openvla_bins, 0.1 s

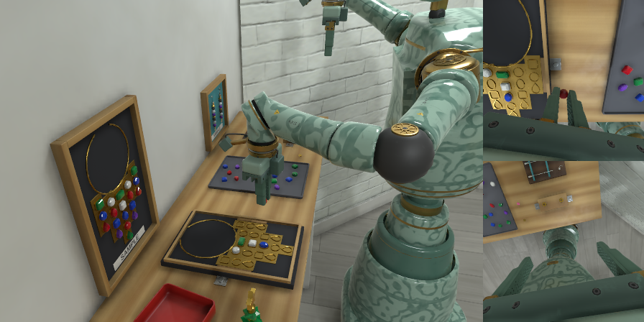R 269 -349 1125, 4 87 49, 25 -48 84, 110. L 51 84 859, 5 87 49, 48 -45 76, 14. Base. Camera 558, -4 -87 -49

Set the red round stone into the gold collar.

128 128 128 128 128 128 255 131 139 112 127 130 129 19 128 128 128
